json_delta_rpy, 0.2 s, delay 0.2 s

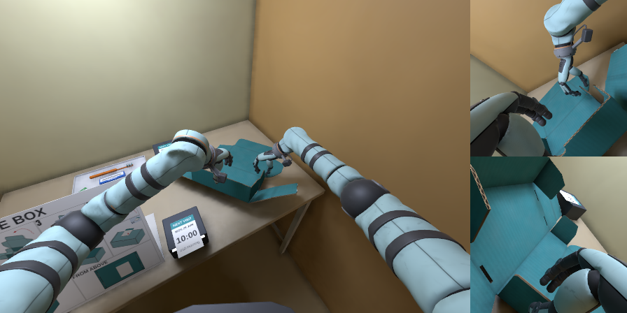R 606 -136 874, -15 2 -99, 49 87 -6, 24, tips 13 22 105, 18 58 105, 4 58 105. L 489 21 1016, 6 -4 -100, -88 47 -7, 62, tips 12 -2 105, 18 -76 105, 4 -77 106. Base. Head -2 40. Camera 113 -3 1439, 72 -3 -69, -3 -100 0

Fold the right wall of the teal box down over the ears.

{"right": {"grip": 0.11, "thumb": {"thumb_x": 0.1, "thumb_y": 2.8, "thumb_z": 0.0}, "index": {"index_x": 0.0, "index_y": -3.0, "index_z": 0.1}, "middle": {"middle_x": 0.0, "middle_y": -3.0, "middle_z": 0.1}}}
